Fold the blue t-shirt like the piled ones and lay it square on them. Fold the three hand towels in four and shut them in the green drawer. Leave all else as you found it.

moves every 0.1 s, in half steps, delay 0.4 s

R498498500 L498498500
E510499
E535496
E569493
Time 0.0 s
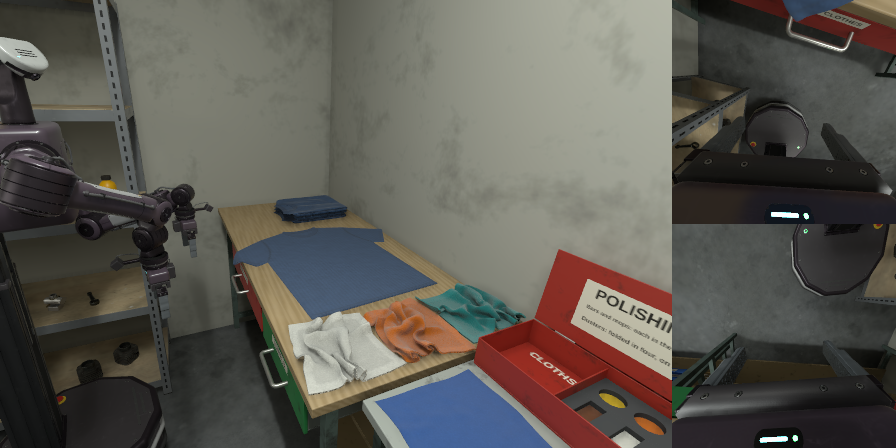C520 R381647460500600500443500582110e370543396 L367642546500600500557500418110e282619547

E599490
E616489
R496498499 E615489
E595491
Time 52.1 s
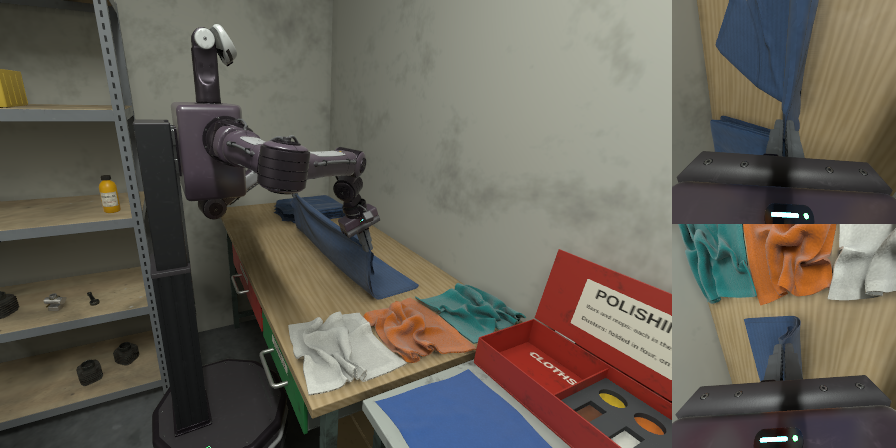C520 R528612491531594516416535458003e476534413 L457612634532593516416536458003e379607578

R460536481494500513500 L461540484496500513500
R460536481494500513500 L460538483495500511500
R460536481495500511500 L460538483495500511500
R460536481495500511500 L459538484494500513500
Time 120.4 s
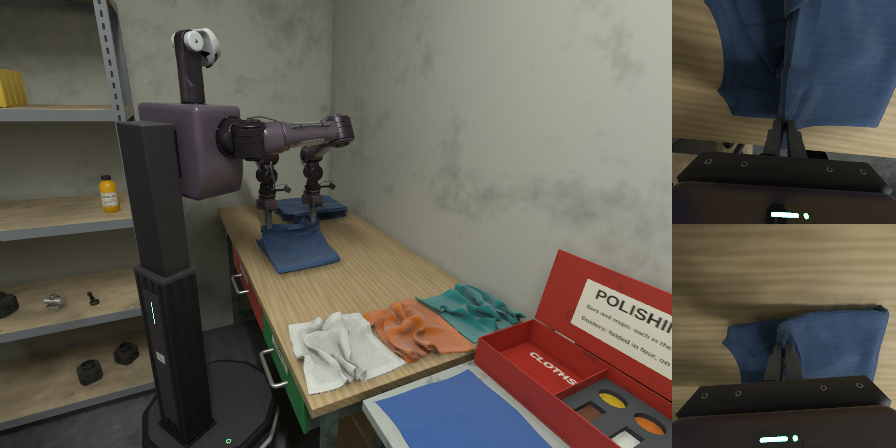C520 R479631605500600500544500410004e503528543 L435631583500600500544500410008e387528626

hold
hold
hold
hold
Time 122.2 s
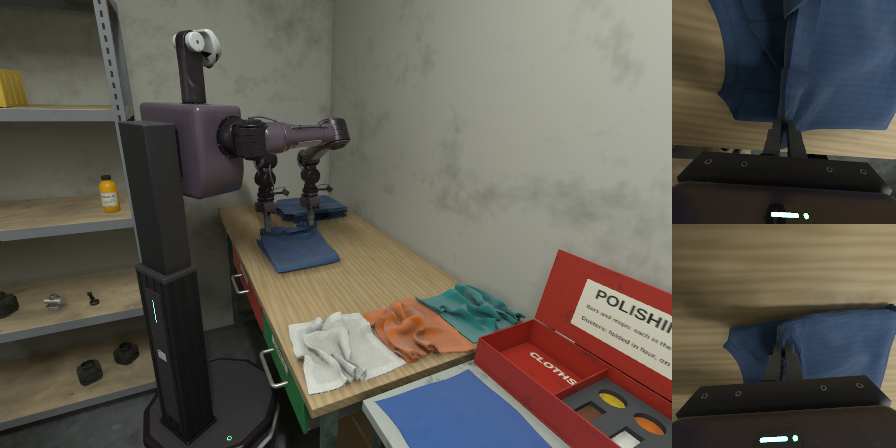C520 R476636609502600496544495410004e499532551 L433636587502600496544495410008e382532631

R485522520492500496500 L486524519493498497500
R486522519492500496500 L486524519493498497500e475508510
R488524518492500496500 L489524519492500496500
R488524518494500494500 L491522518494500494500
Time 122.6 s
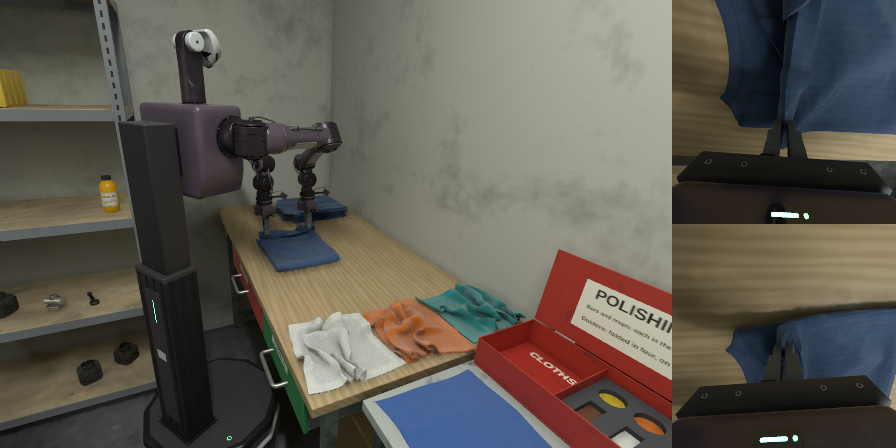C520 R474642614504600492544491411004e492536558 L431642592504600492544491411008e376535634

R488524518492500496500 L490522517492500496500
R488520518493500497500 L490522517492500496500
R488516515495500496500 L491520516493500497500
R493512507 L492514510496500498500
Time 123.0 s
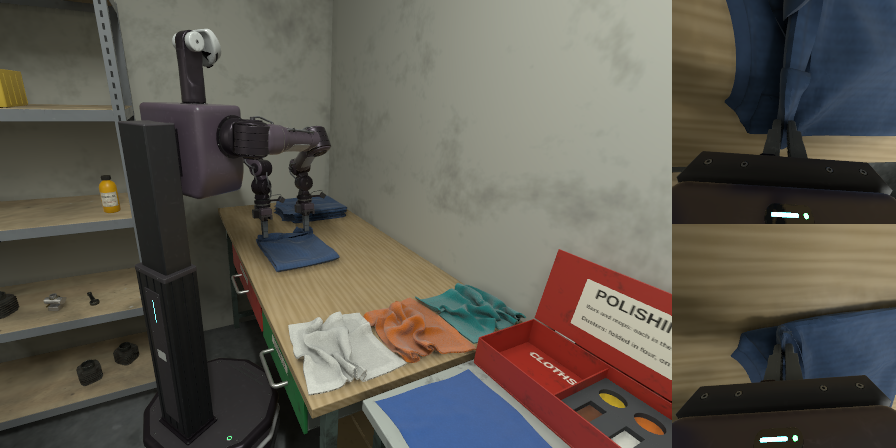C520 R471647619507599486544485411004e482540566 L429647597507599486544485412008e371537636

R495508503499498498500 L496508505
L499504503
R499502498500500500500 L498502501500500500500
hold
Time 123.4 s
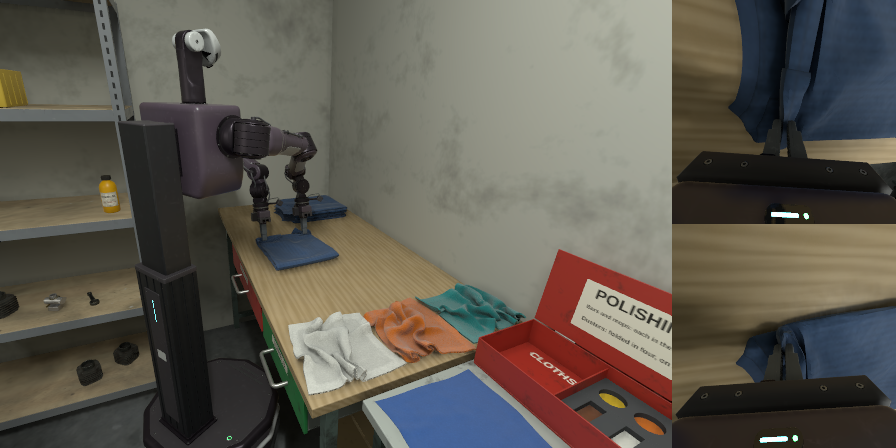C520 R468652623509598481543479412004e469547572 L427652601510598481544479413008e365540638

R501500497
hold
hold
R499500498504500502510 L500500500504500502505
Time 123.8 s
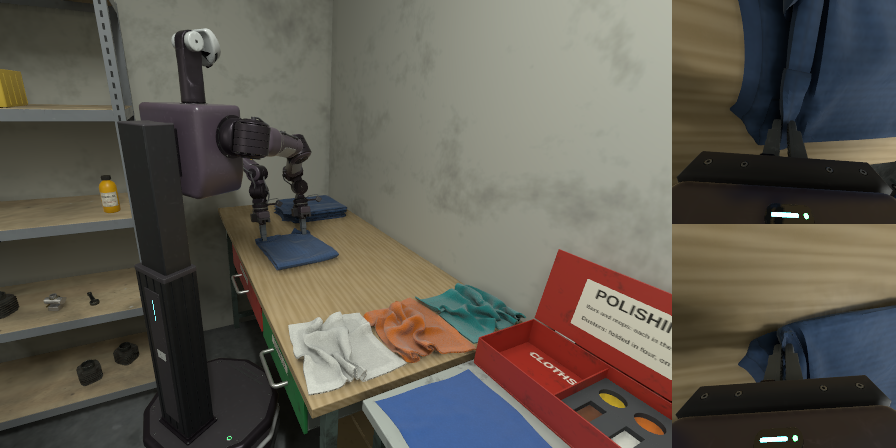C520 R468653624510597480543477413004e464549573 L426653601511597480543477413009e364541638

R500500500505500504511 L499500503508500504508
R500498500508500504500 L499500503508500504500
R498498501508500504516 L498500504508500504511
R499498503508500504500 L498500504509500506500
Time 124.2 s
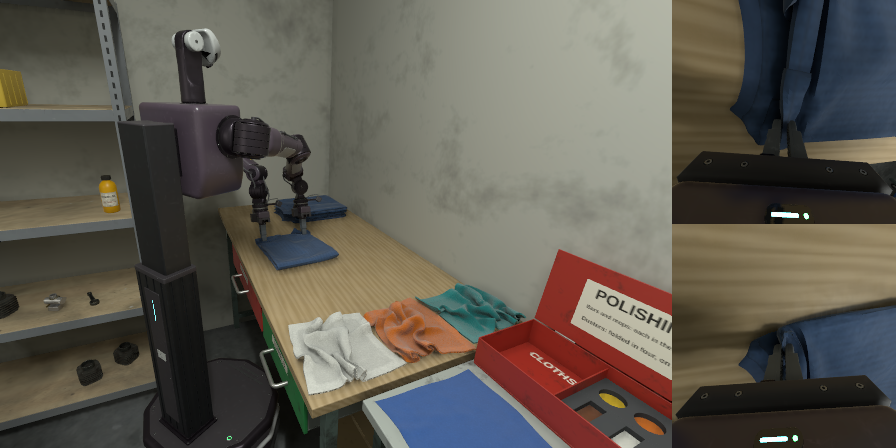C520 R468653624510597480543478413004e464549573 L426653601511597480543477413009e363541638

R498500501508500504511 L498500501508500504505
R499498498 L498498501
R497498499503498501505 L498498501503500501504
R498498501 L497500502
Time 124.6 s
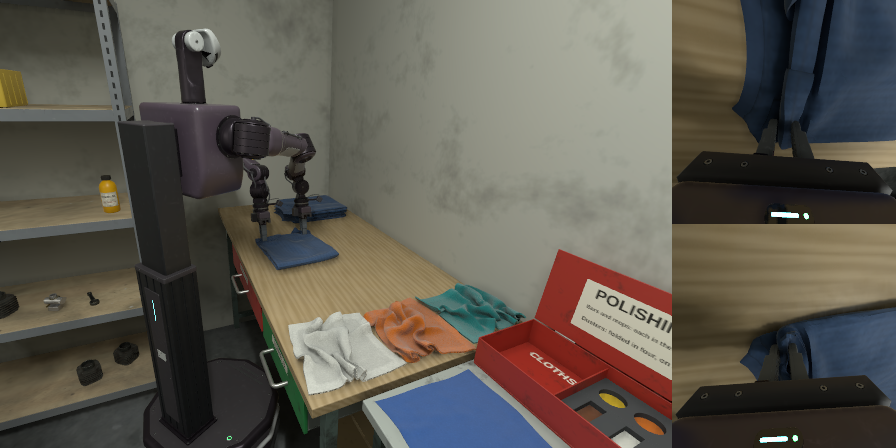C520 R467653625507599485544483412019e469547572 L426653603507599485544483412020e366540638

R498498501500500500504 L497500502501500502505
R497498499 L497500502
R496500501501500502504 L499500503503500501504
L498500504
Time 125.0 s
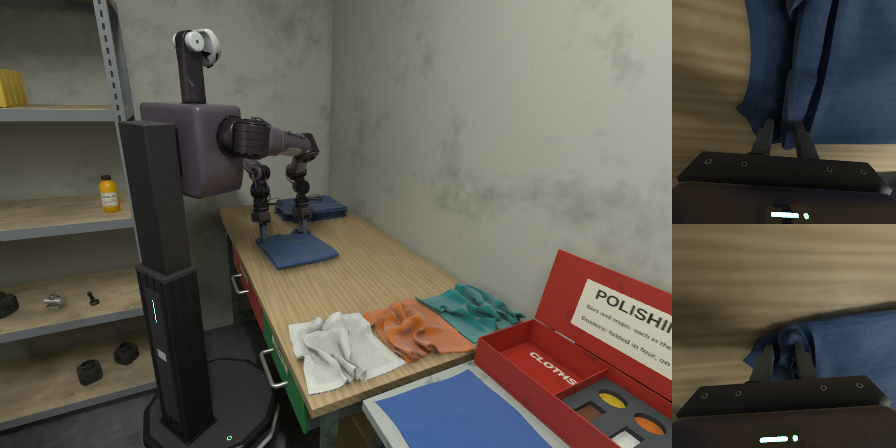C520 R467653626506599488545487412029e472546570 L426653603506599488544487411029e367540637

R497498499 L497500502
R497498499e492516498
R499498498502500499500e498528494
Re499534491
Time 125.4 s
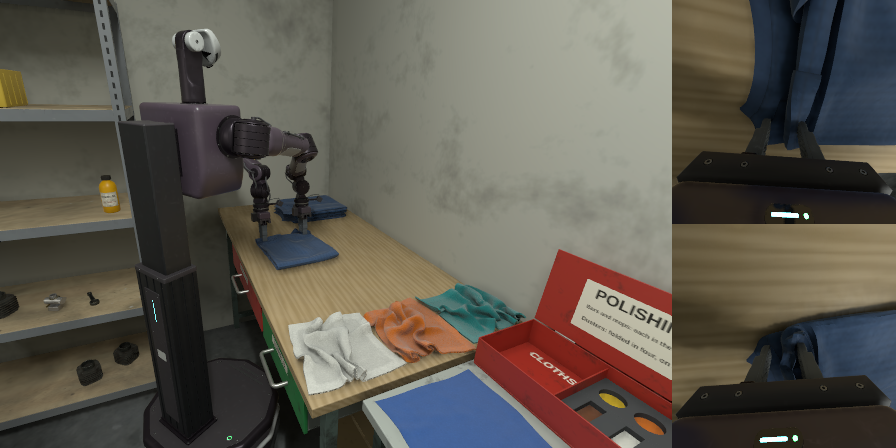C520 R467653627505599488545487411037e471547571 L425653605505599489544488411038e368539637

Re496534493
Re493532493
Re491530494
Re489528495
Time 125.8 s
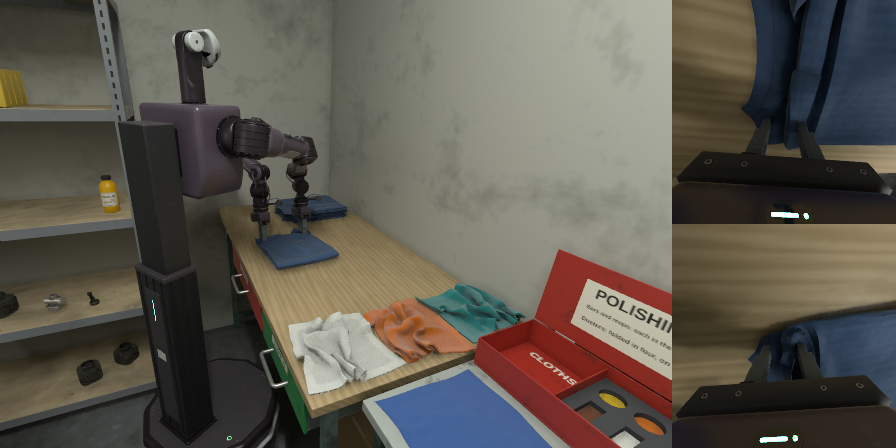C520 R466653628506599489545488411037e471549570 L425653605505599489544488411038e367539637

Re489528495
Re489526495
R499500496e488524496
Re488522496
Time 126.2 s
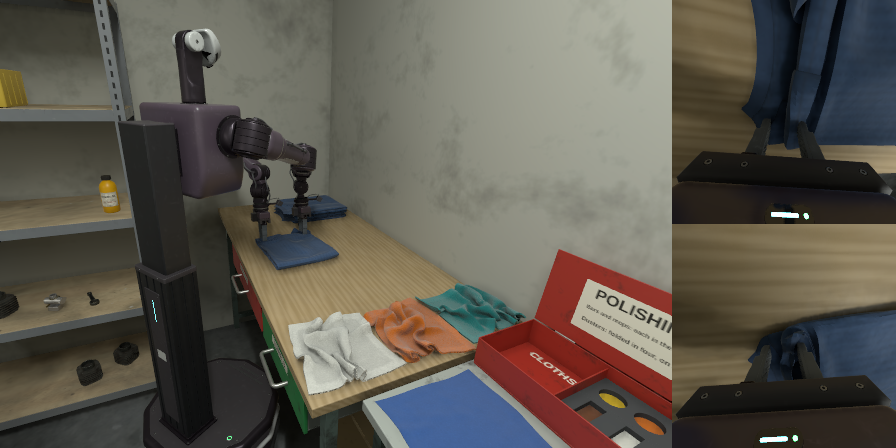C520 R467653627506599489545488411037e472556568 L425653605505599489544488411038e367539637

Re488522496
Re488522493
Re487520495
Re487520495
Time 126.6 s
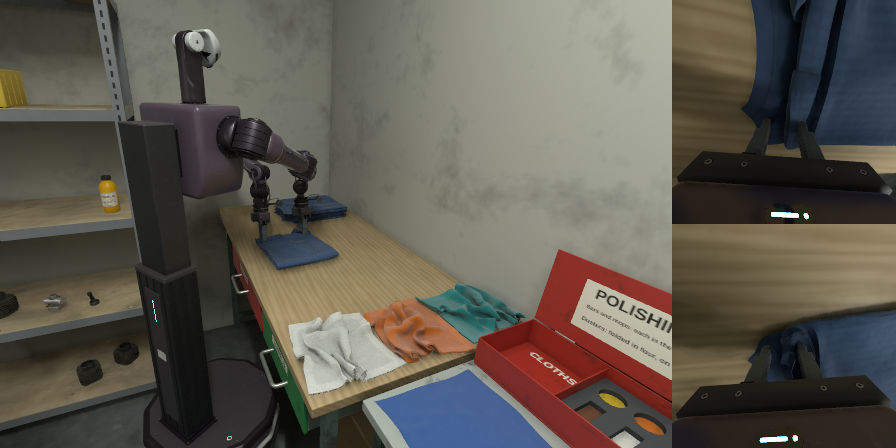C520 R467653627506599489544487411037e471562566 L425653605505599489544488411038e367539637

Re488520493
Re488520493
Re486522493
R498498497e486522493
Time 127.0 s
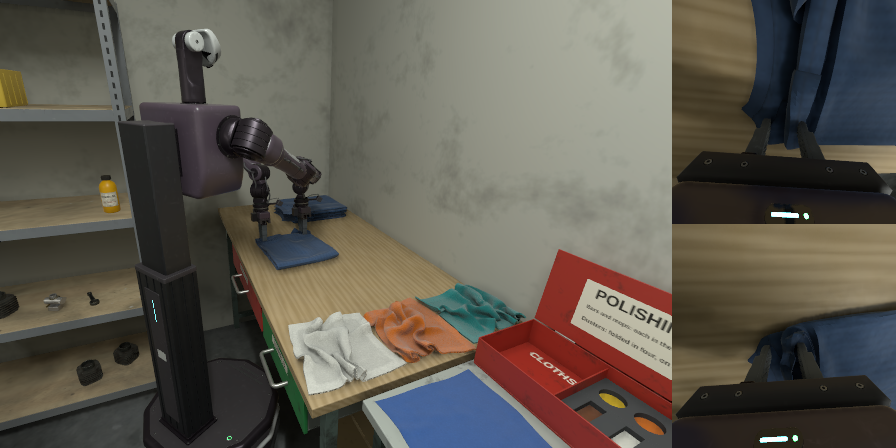C520 R467653627506599489544487411037e470567564 L425653605505599489544488411038e367539637

Re484522491
Re483524490
Re482526488
Re478528486
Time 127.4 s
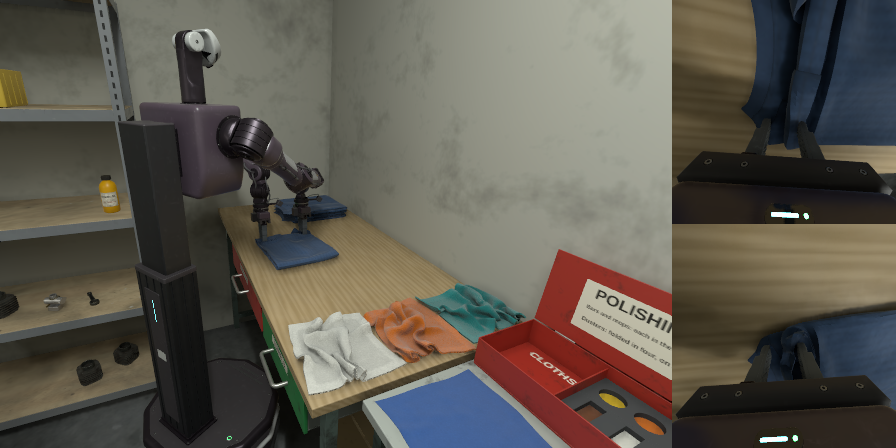C520 R467653627505599489544487411037e467573561 L425653605505599489544488411038e367539637

R499498496500500500505e480526485 L499500498500500500504
R498498497e486518490
R497498499e493506497 L498500501
R500498500499500498500e499494506 L498500501497500499500
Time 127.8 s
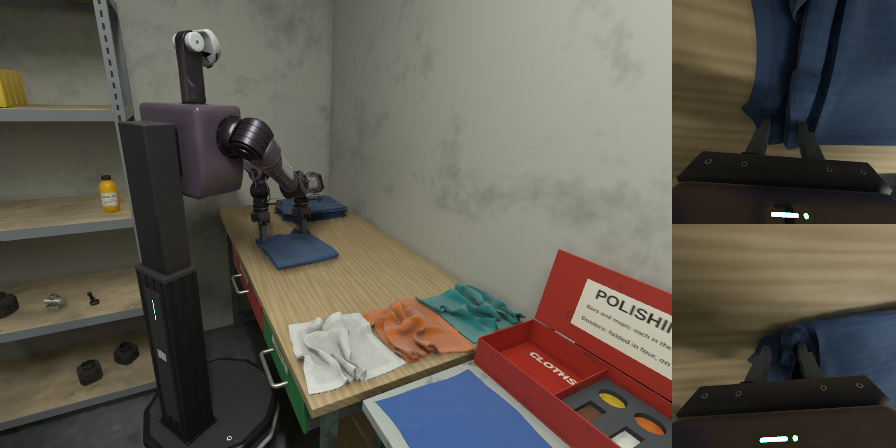C520 R467653627505599489545488411037e464579558 L425653605505599489544488411038e367540637

R501498497495500496500 L498500501493500497500
R498500497492500496500 L499502498492500496500
R499500498492500496500 L499502498492500496500
R498500497492500496500 L499502498492500496500
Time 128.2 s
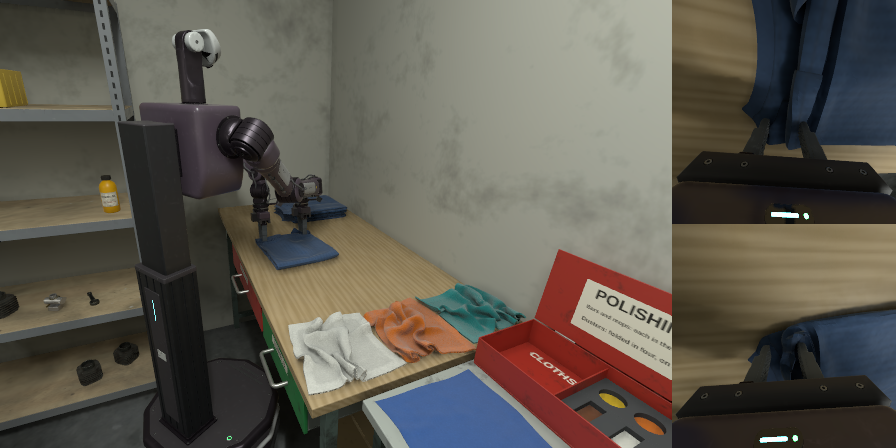C520 R466653628505599488544487411042e460583556 L425653605505599489544487411042e367540637

R499500496492500496500 L501500497492498496500
R499500496492500496500 L501502497493500497500
R501500494493500497500 L501502497493500497500
hold
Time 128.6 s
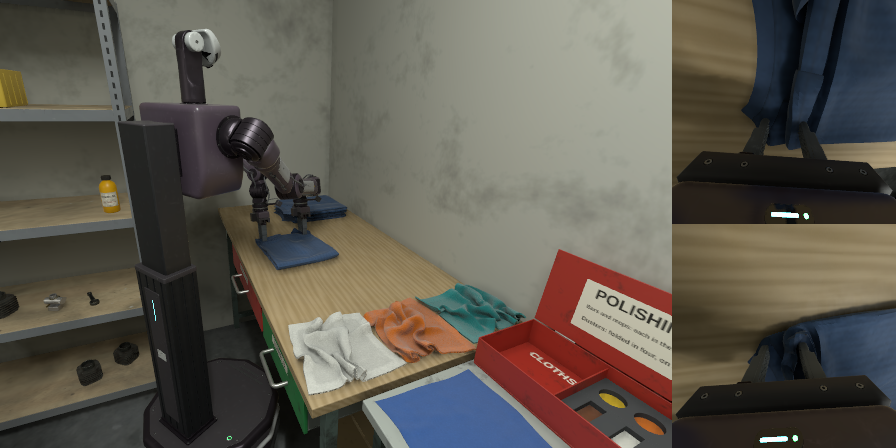C520 R466654628509598483544481412042e460580559 L425654605508598483543481412042e364540638

R499498496
R499498496500500500500
R499498496
hold
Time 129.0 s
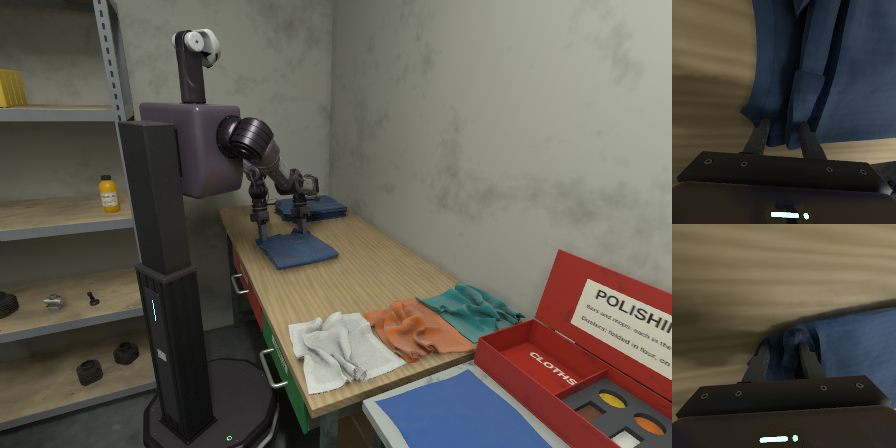C520 R467655627511597477543475414042e459577562 L425654605511597477543475414042e361541639

hold
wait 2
R501502494 L501502497
L501504497
R500502493
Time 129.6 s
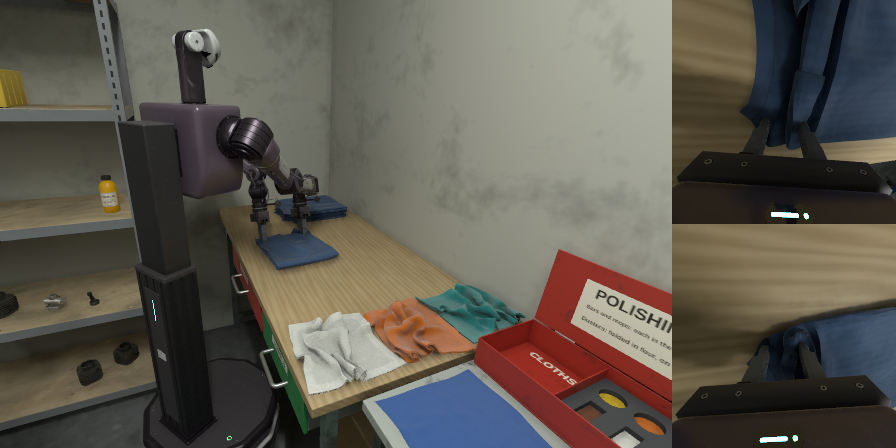C520 R466654628511597477543474414042e459576562 L425654605511597477543475413042e360541639

R500504493 L501504497
hold
R500504493
hold
R500506493
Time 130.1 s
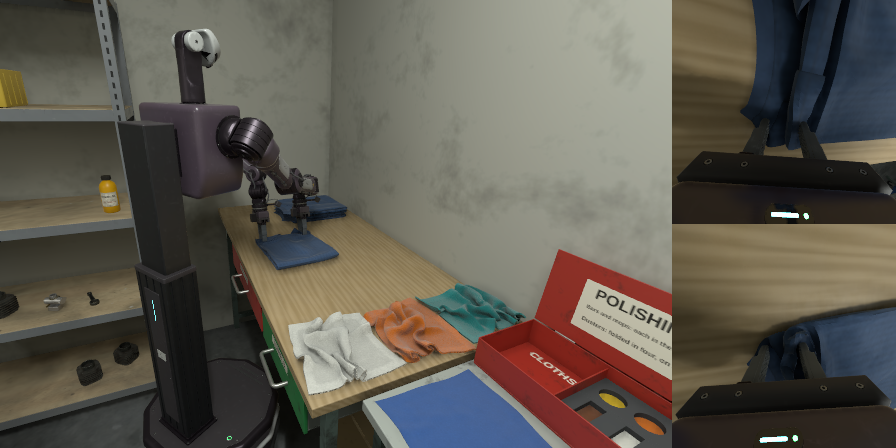C520 R466655628511597477543475413042e459577562 L425655605511597478543475413041e361542639

L499506496
hold
R500504493 L501504497
R500504493497500499497 L501504497497500499497
R502506492 L501504494
R500506490497500499493 L501504494499500498493
R502504489
L501504494497500499500
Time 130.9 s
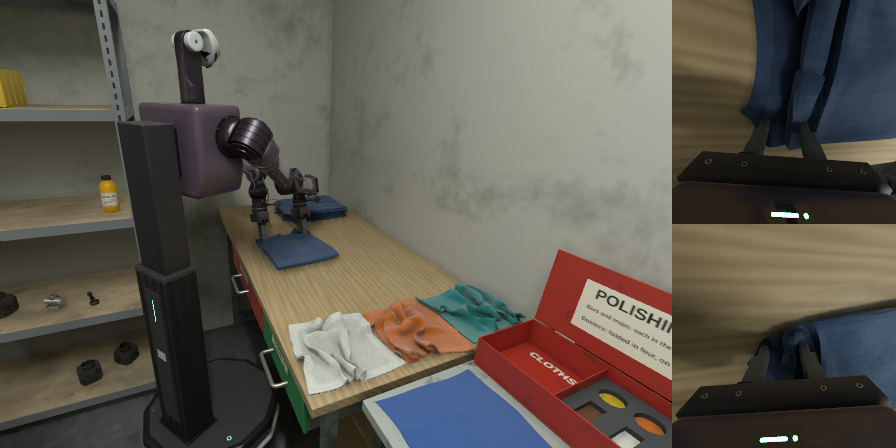C520 R466655628511597478544475413042e459577562 L425655605511597478543475413041e361542639

R502504489496502498500
R502504489496502498496 L501502494497500499497
R502506489496500498500 L503504493497500499500
R502506489496500498497 L503504493497500499497
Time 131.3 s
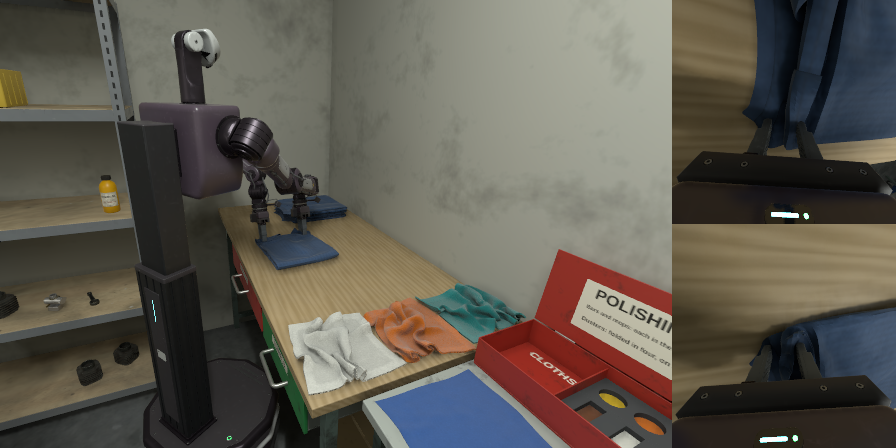C520 R467655627511597477544474414035e459576562 L425655605512597477543474414035e360542639

R502504489496500498500 L502502492496500498500
R502504489496500498497 L501502494496500498497
R504506488496500498500 L501504494496500498500
R503506486494500499497 L501504494496500498497
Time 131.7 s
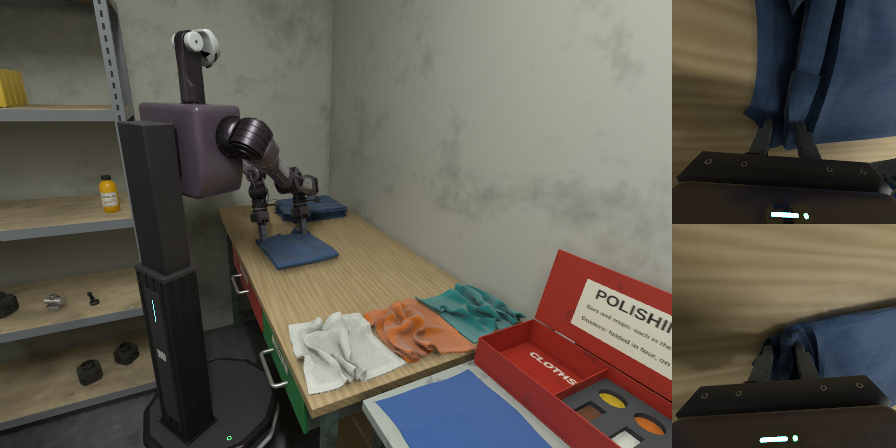C520 R467655627512596475543472414029e459576562 L425655604512596475543472414029e360542639

R503504486493500497500 L501504494
R502504489495500496497 L501504494496500501497
R502506489496500498500 L503504493494500499500
R503506486494500499497 L501504494496500498497
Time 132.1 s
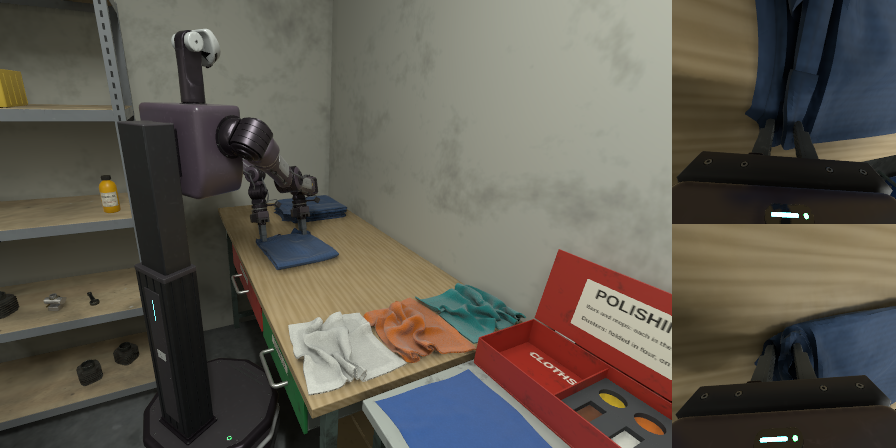C520 R467655626513595473543470415024e459575563 L425655604514595473542469415024e359543639

R503504486493500497500 L501504494496500498500
R502504489493502497497 L501504494494500499497
R502506489 L501504494494500499500
R502504489496500498497 L500504493496500498497
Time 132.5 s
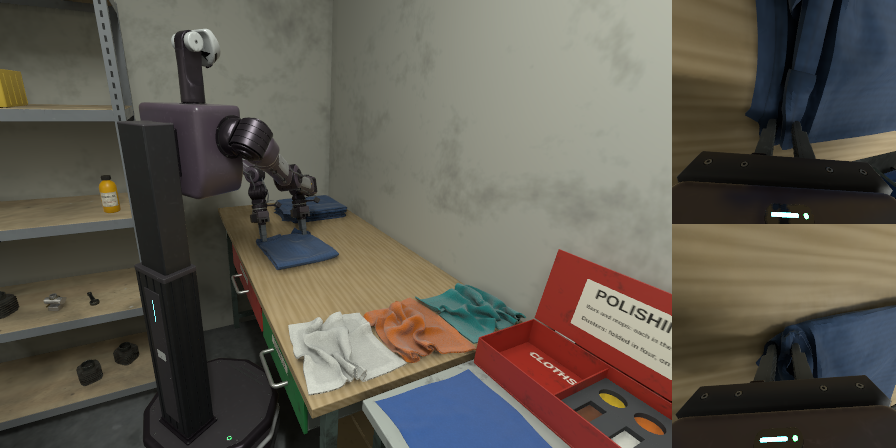C520 R467655626515594470542467416019e458574564 L426655603515594470542466416020e358543639

R503504486493500497500 L500504493496500498500
R503506486493500497497 L501504494494500499497
R501506487493500497500 L501506494493500497500
R502504489494500499494 L501504494496500498493
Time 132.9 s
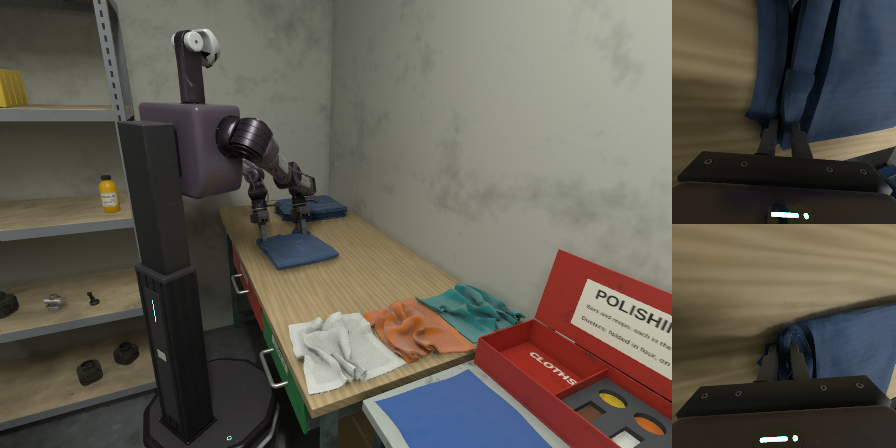C520 R468655625516593467541463417015e457572566 L426655603516593466541463417016e357544639

R502506489497500499494 L499504496497500499493
L498506494498500501495
L499506496501498502495
L498506497501500502495
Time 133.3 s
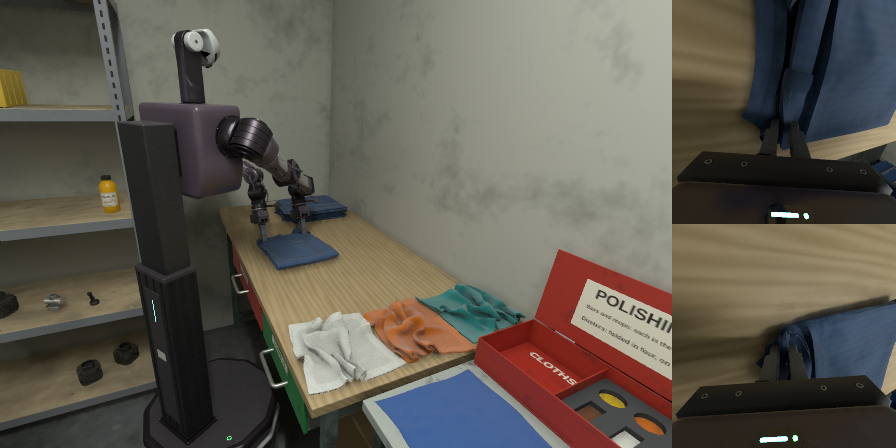C520 R468655625518591463541458419008e456570567 L426655602518591463540458418011e356545639

hold
R500506490
L499508496
hold
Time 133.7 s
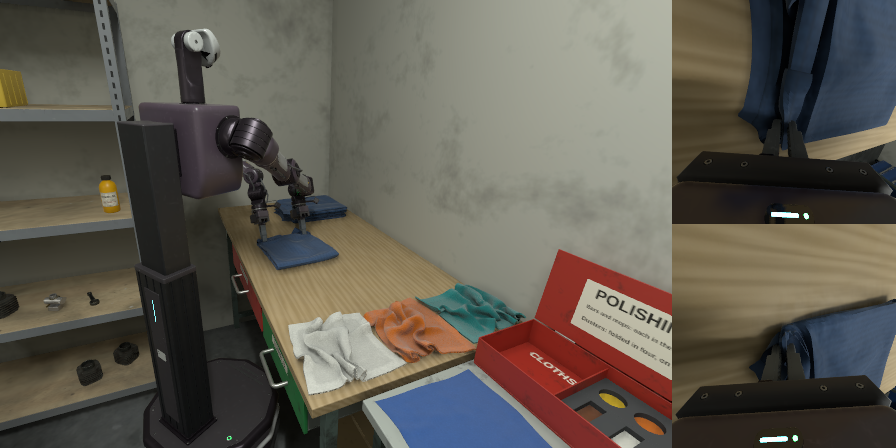C520 R468655625519591462541458419008e456569568 L426655602519591462540458419009e355545639

L497506495
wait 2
R502508489
hold
R502506492
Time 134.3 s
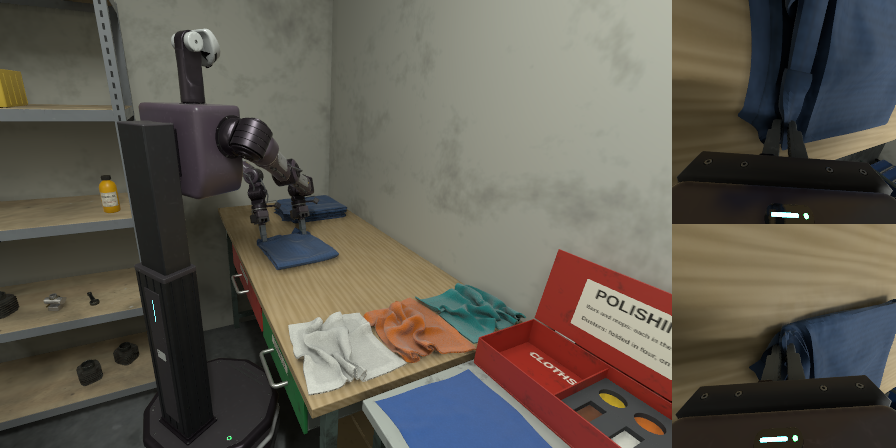C520 R468655624519591462541458419008e456569567 L426655602519591462540458419009e355545639

hold
hold
L499508496
hold
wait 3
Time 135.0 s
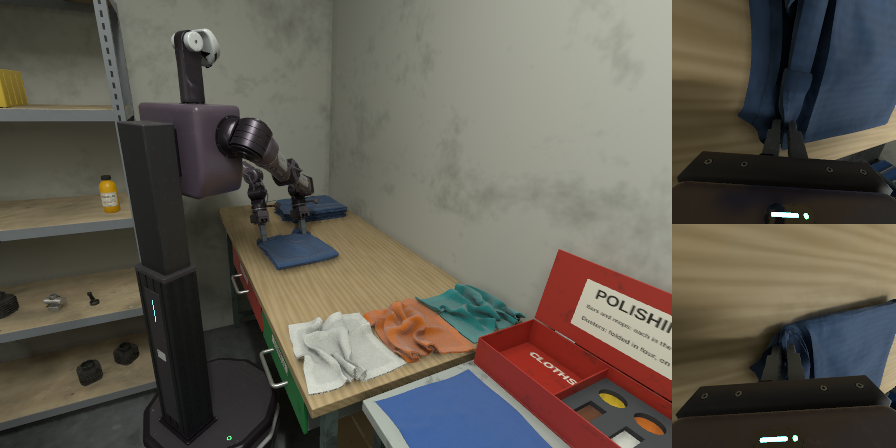C520 R468655625519591462541458419008e456569568 L426655602519591462540458419009e355545639

R500508490 L497506495
hold
hold
R500506490 L499508496
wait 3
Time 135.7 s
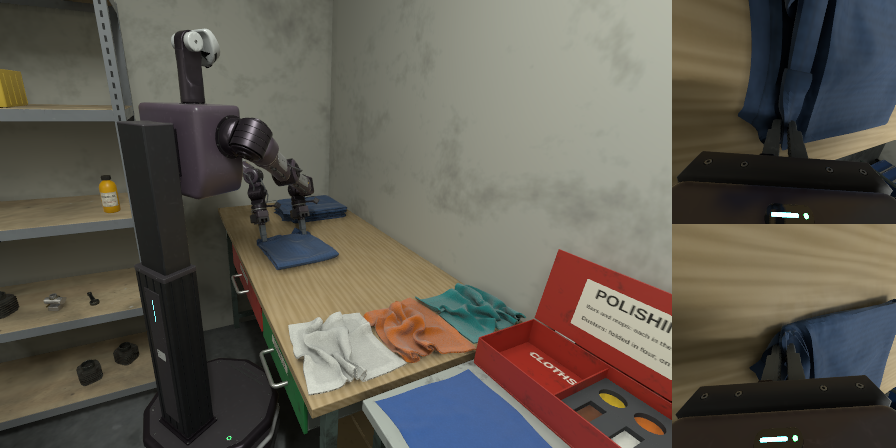C520 R468655624519591462541458419008e456569567 L426655602519591462540458419009e355545639

L497506495
hold
R502508492
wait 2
L499508496
R500506490
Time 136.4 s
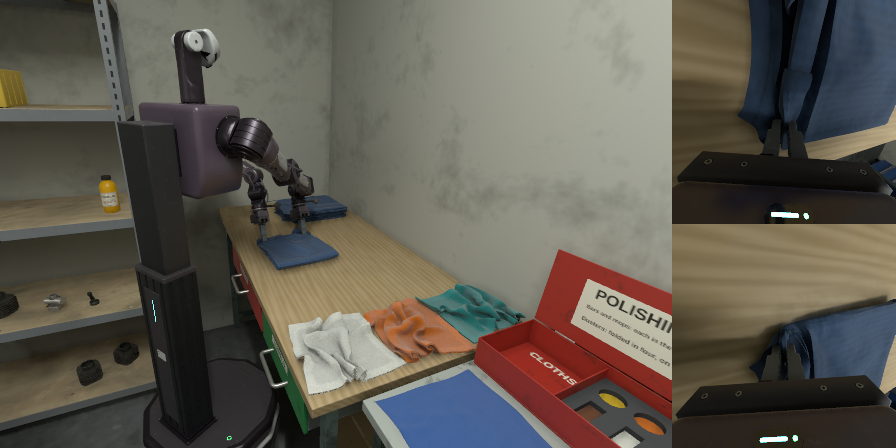C520 R468655624519591462541458419008e456569567 L426655602519591462540458419009e355545639

hold
hold
L498506497
hold
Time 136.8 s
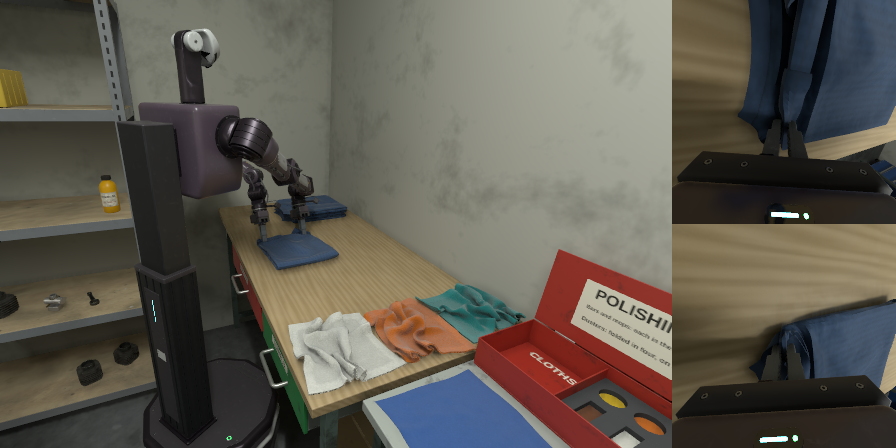C520 R468655624519591462541458419008e456569568 L427655602519591462540458419009e355545639

R503508491
hold
hold
R500506490
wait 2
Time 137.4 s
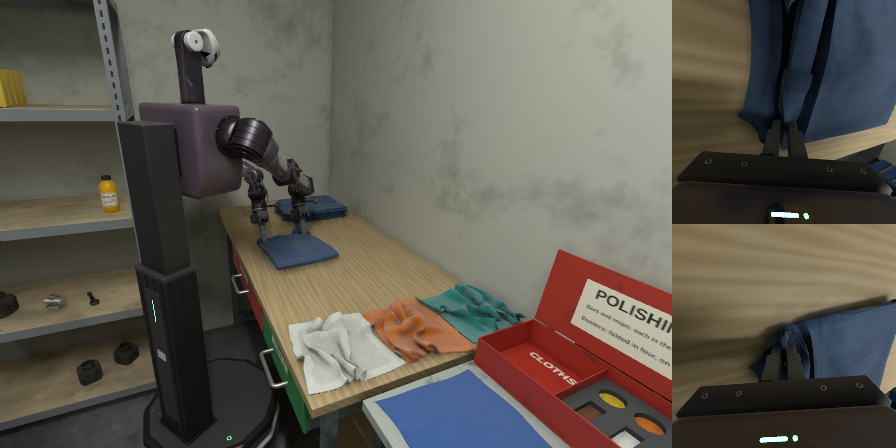C520 R468655624519591462541458419008e456569567 L427655602519591462540458419009e355545639

hold
hold
hold
hold
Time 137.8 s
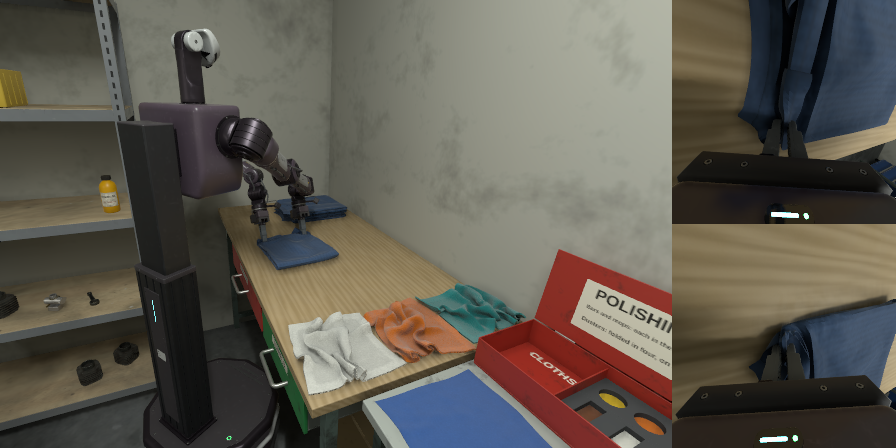C520 R468655624519591462541458419008e456569567 L427655602518591462540458419009e355545639

hold
hold
hold
R502508492
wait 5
Re501522487
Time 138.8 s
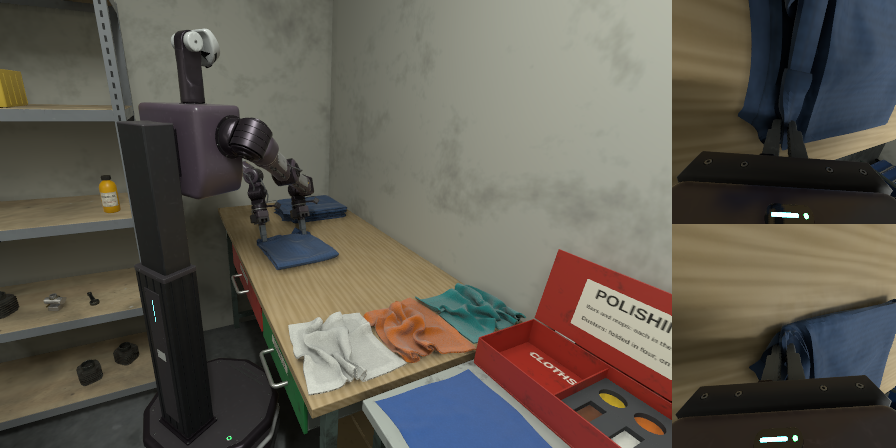C520 R468655624519591462541458419008e456569568 L427655602519591462540458419009e355545639

Re499540474
Re497544471
Re495538475
Re494532477
Re494526480
Re493522483
